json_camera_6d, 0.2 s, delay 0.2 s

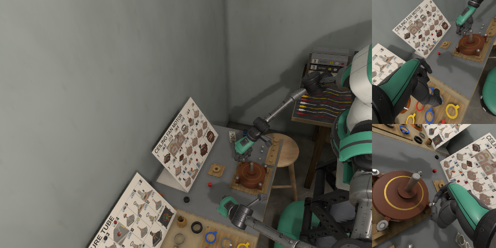R 297 186 1443, 14 71 69, -93 33 -15, 2, tips 14 35 107, 19 58 108, 7 45 63, -10 43 56, -22 42 51. L 195 354 1108, 29 62 73, 52 54 -66, 31, tips 16 -15 107, 16 -78 108, 6 -44 75, -10 -40 66, -22 -39 59. Base. Camera 1235, -13 -71 -70
{"right": {"position": [0.297, 0.186, 1.443], "rotation": [0.333, 0.625, -0.706, -0.933, 0.328, -0.150], "gripper": 0.002, "thumb": [0.014, 0.035, 0.107], "index": [0.019, 0.058, 0.108], "middle": [0.007, 0.045, 0.063], "ring": [-0.010, 0.043, 0.056], "little": [-0.022, 0.042, 0.051]}, "left": {"position": [0.195, 0.354, 1.108], "rotation": [0.807, -0.568, 0.164, 0.517, 0.542, -0.663], "gripper": 0.031, "thumb": [0.016, -0.015, 0.107], "index": [0.016, -0.078, 0.108], "middle": [0.006, -0.044, 0.075], "ring": [-0.010, -0.040, 0.066], "little": [-0.022, -0.039, 0.059]}, "base": [0.000, 0.000, 0.000]}

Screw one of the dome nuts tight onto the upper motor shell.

{"right": {"position": [0.299, 0.187, 1.444], "rotation": [0.110, 0.686, -0.719, -0.984, 0.178, 0.020], "gripper": 0.000, "thumb": [0.023, 0.058, 0.090], "index": [0.024, 0.035, 0.091], "middle": [0.007, 0.045, 0.063], "ring": [-0.010, 0.043, 0.056], "little": [-0.022, 0.042, 0.051]}, "left": {"position": [0.195, 0.354, 1.108], "rotation": [0.807, -0.568, 0.164, 0.517, 0.542, -0.663], "gripper": 0.031, "thumb": [0.016, -0.015, 0.108], "index": [0.016, -0.078, 0.108], "middle": [0.006, -0.044, 0.075], "ring": [-0.010, -0.040, 0.066], "little": [-0.021, -0.039, 0.059]}, "base": [0.000, 0.000, 0.000]}
